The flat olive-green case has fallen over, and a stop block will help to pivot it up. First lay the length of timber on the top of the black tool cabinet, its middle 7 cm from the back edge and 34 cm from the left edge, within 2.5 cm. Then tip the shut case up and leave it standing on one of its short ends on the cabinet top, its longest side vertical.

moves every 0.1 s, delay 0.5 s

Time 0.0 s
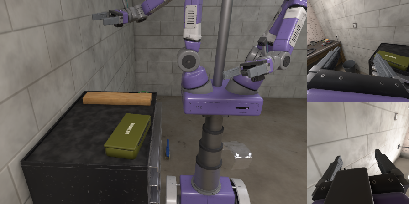C525 R437520519423507437563514424094e546486529 L568557429415507447452533581094e646493494

hold
R502506501504497501500
R505515502510493503500
R506521503514490504500
R506524504515489504500
R506524504515489504500
R506523504515489504500
R507523505515490504500
R507523505515490504500
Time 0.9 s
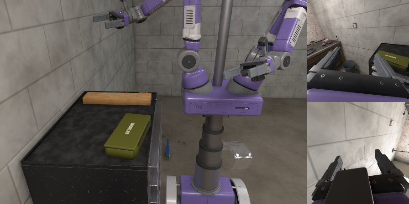C525 R438524520427512433568523430094e544486529 L569557429415507447452533581094e646493494

R506523505515489504500
R506524505515489504500
R506524505515490504500
R507523505515490504500
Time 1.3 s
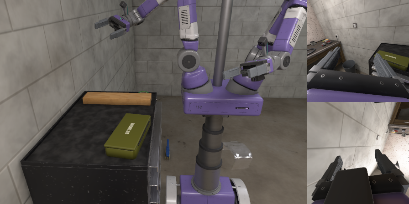C525 R441533522436522426575539447094e536487531 L568557429415507447452533581094e646493494

R507523506516489504500
R506524506516489504500
R506524506515490504500
R506523506515490504500
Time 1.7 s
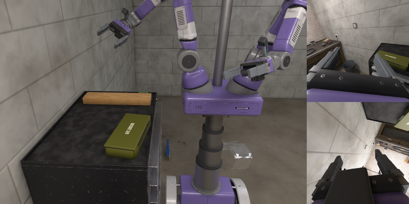C525 R444545524448537423579555473094e530488532 L568557429415507447452533581094e646493494

R506523507515490504500
R506523507515489504500
R506524507515489504500
R506524507515490504500
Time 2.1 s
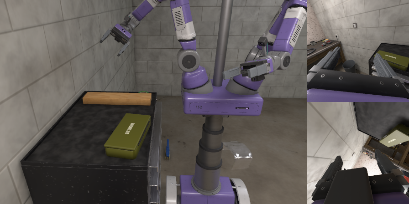C525 R447555527457552426577563500094e526488532 L568557429415507447452533581094e646493494

R506523507515490504500
R506522507516489504500
R506523507516489504500
R506523508515490504500
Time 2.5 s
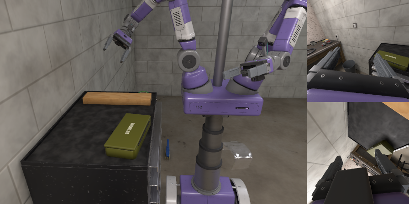C525 R449565530465566433571565527094e524489532 L569557429415507447452533581094e646493494

R505523508515490504500
R505523508515490504500
R504522508515490504500e498500496
R504522507516490504500
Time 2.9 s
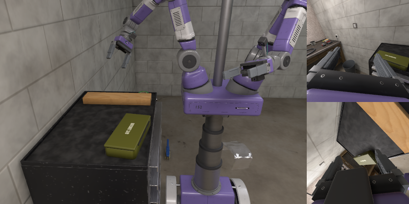C525 R452574532470576443562561549094e523489532 L569557429415507447452533581094e646493494

R503523507516490504500
R502523506515489504500
R501524507515489504500
R500524506515490504500
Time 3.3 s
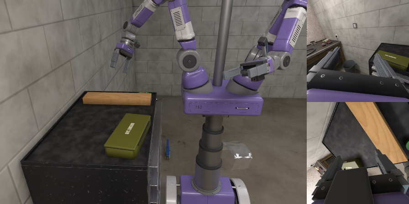C525 R454586536473587459547549573094e523489532 L568557429415507447452533581094e646493494

R498524505515490504500
R496524504515489504500
R495525504516489504500
R494525504515490505500
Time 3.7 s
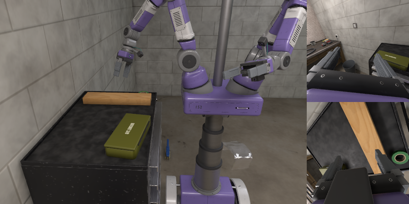C525 R455596539472593475531533589094e521489531 L569557429415507447452533581094e646493494

R496518503511493503500
R499508502505497501500
hold
hold
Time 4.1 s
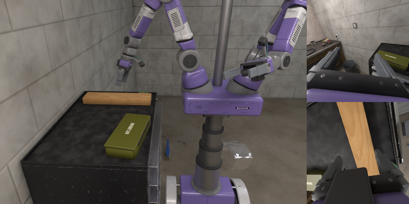C525 R454606541469595492514513598094e516491531 L569557429415507447452533581094e646493494

R499501499
R497507499
R496514500
R496518501500501500500
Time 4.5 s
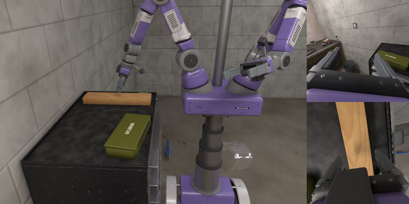C525 R453613542466594502505500600094e510494530 L568557429415507447452533581094e646493494

R495519501
R493520501
R492520501
R492518501
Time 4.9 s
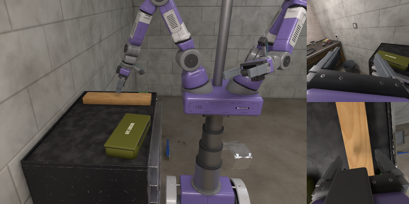C525 R452614542466594502505500600094e509494530 L569557429415507447452533581094e646493494

R494514501
R496509501
R498504500
hold
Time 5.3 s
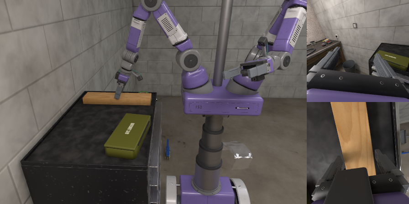C525 R450624542466594502506500600094e499499529 L569557429415507447452533581094e646493494

R500501500
R500501500501500500460
R500500500501500500460
R500500500500500500460
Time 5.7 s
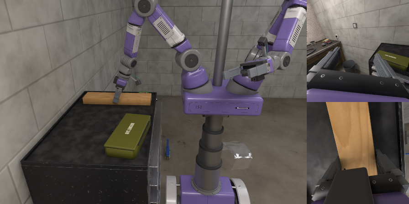C525 R447629543466594502506500600094e492504527 L568557429415507447452533581094e646493494

R500500501
hold
R500500501500500500490
R500500501500500500490
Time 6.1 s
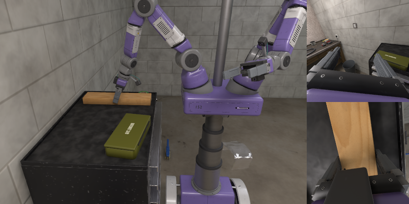C525 R447629543466594502506500600094e492505526 L569557429415507447452533581094e646493494

R499502500501500500460
R499502500500500500490
R499502500500500500490
R499502500500500500490
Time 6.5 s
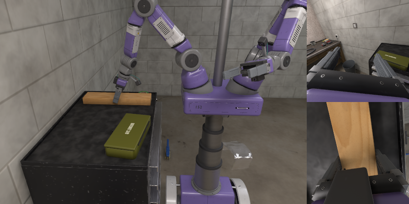C525 R447629543466594502506500600092e492505526 L569557429415507447452533581094e646493494

hold
hold
hold
R499494499500499500500
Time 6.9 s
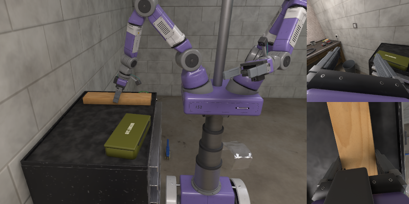C525 R447629543466594502506500600089e492504526 L569557429415507447452533581094e646493494

R499485498500497500500
R499478498499496500500
R499474499500496501500e522486510
R498475499500495501500
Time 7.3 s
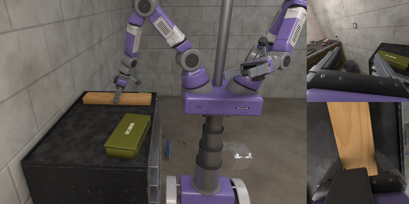C525 R447629543466594502506500600089e492504526 L569557429415507447452533581094e646493494

R492477493500491501500
R487480485500485500500
R484484481501483500500
R484489480500482500500
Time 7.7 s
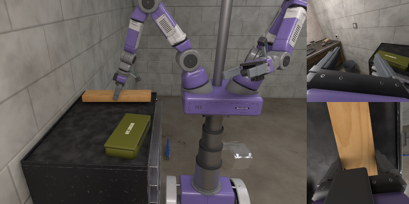C525 R447623542467594500501500600089e497501529 L568557429415507447452533581094e646493494

R484493479500482501500
R484496479500482501500
R484497479500482500500
R484497480500482500500
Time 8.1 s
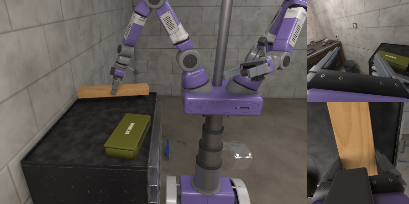C525 R444615539466594495487500599089e503497529 L568557429415507447452533581094e646493494

R484498479500483501500
R484498478500483501500
R483499478500482500500
R481499477499482500500
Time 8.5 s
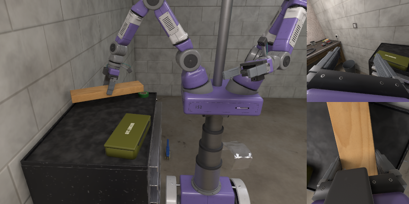C525 R436612529469594486457500590089e501498528 L568557429415507447452533581094e646493494

R479499476499483501500
R479499476500483501500
R479501476500483501500
R479503476500482501500
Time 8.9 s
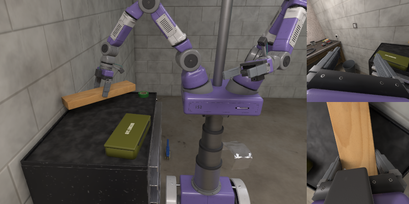C525 R428612519474594478434500575089e496502527 L568557429415507447452533581094e646493494

R479505477500482500500
R479508478500483500500
R479511479499483501500
R480513479499483501500
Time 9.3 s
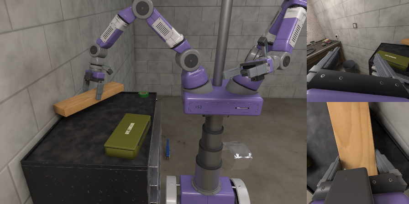C525 R419613509482594472416500555089e489508524 L568557429415507447452533581094e646493494

R483520483500484501500
R486527485500487501500
R492523492500492500500
R497514498500497500510
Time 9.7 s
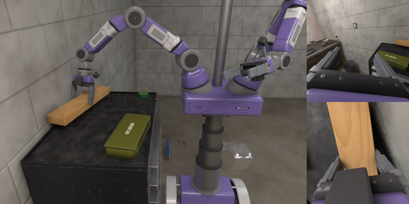C525 R410616498490594468404500529089e479518521 L568557429415507447452533581094e646492494

R499504501
R501501501
hold
hold
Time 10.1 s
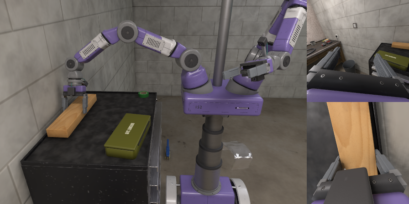C525 R403627491498594466400500507089e470533518 L568557429415507447452533581094e646493494

hold
R501498501
R501482506
R500465512
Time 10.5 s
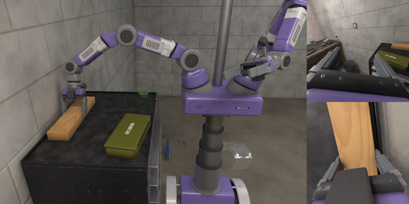C525 R403629491498594466400500506094e469537518 L569557429415507447452533581094e646492494

R501471511
hold
R500500500
hold
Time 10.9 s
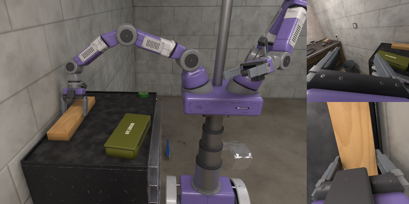C525 R403628492498594466400500506094e469536518 L568557429415507447452533581094e646493494

hold
hold
R520490493500501500490
R539480486500503500500
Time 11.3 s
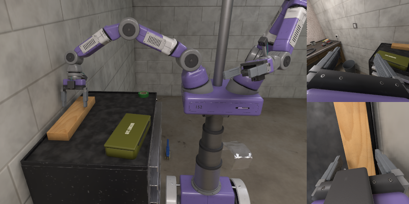C525 R403619495498594466400500506094e472530520 L569557429415507447452533581094e646493494

R548476483500503500500
R550479484501503500500
R550487483501502499500
R550494482501502499500
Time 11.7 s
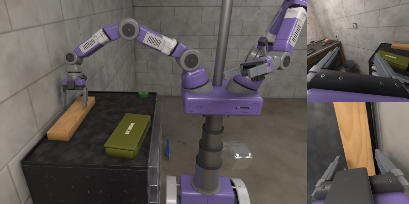C525 R404618495498594467400500506094e472530520 L569557429415507447452533581094e646493494

R551501482501503499500
R552505482501503499500
R552507483501502499500
R551508483501502500500
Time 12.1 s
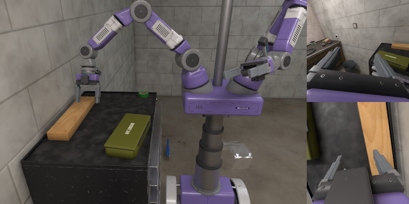C525 R425609487495594467401499511084e485512519 L569557429415507447452533581094e646493494

R550508482500503500500
R551508482500503499500
R551508483501503499500
R547507484
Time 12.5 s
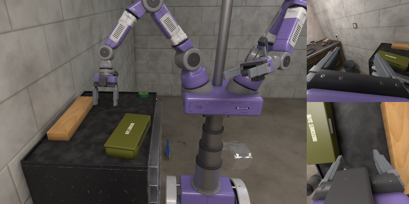C525 R447610479495595468401500515084e497501520 L569557429415507447452533581094e646493494

R529504489500501500500
R510501496
hold
hold
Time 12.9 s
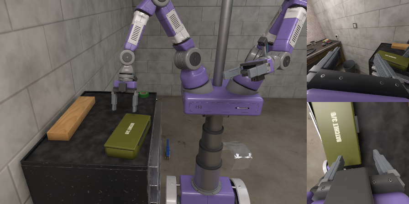C525 R469613472494595469402500519084e504497520 L569557429415507447452533581094e646493494

hold
hold
R500505500499500500500
R500510500
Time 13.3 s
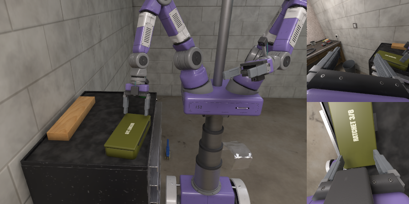C525 R480615468493595470402499520084e506496519 L569557429415507447452533581094e646493494

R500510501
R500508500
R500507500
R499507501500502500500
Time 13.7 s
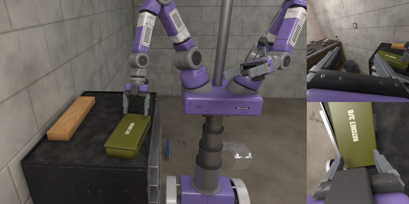C525 R480615468493595469402500520084e506496519 L569557429415507447452533581094e646493494

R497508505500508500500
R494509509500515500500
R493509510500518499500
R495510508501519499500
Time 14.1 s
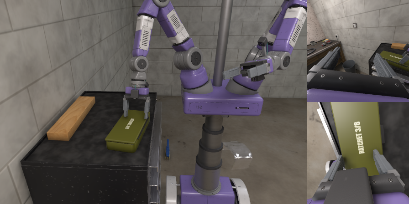C525 R480619468493595469402500521084e503498517 L568557429415507447452533581094e646493494

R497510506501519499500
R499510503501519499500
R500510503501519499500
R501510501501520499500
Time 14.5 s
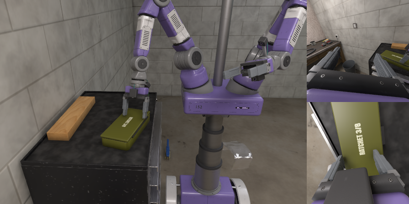C525 R478619471488594469406500534084e504497517 L569557429415507447452533581094e646492494

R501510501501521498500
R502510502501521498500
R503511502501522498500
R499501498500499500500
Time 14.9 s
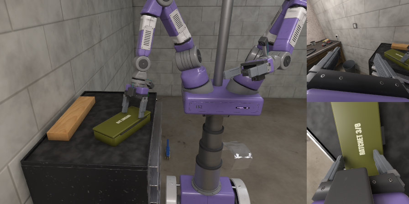C525 R475619474481594472417500555084e506496515 L569557429415507447452533581094e646492494

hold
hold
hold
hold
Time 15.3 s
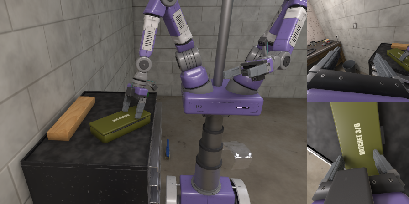C525 R474619475473594478435499576084e510495509 L569557429415507447452533581094e646492494

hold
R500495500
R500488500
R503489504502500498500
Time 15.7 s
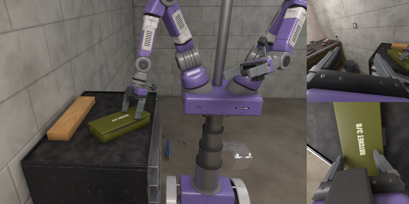C525 R473619474474594476432500573084e510495510 L569557429415507447452533581094e646493494

R508496513505501494500
R510500519507502491500
R510502521508502491500
R508502516506502493500
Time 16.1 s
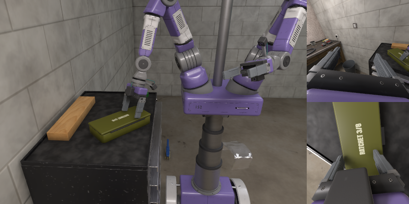C525 R473617474474594477432499573084e511495510 L568557429415507447452533581094e646493494

R505501508
R501500502
R500500500501500500500
hold
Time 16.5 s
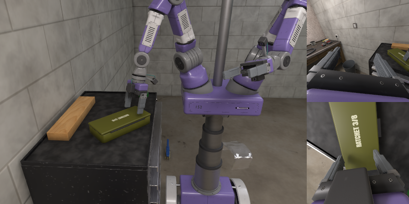C525 R477615480483597485433500574084e518493507 L568557429415507447452533581094e646493494

hold
R500505500
R499510500
R499510500
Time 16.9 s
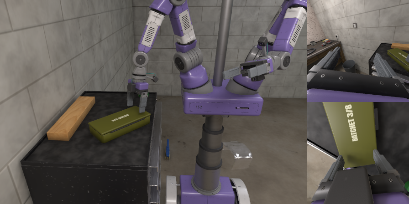C525 R478616484487599488434500575084e520493504 L569557429415507447452533581094e646492494

R500508500
R501507500
R500500499
hold
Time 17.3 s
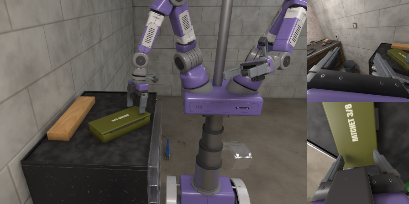C525 R478617483487599489434500575084e520493503 L569557429415507447452533581094e646492494

hold
hold
hold
R501502500
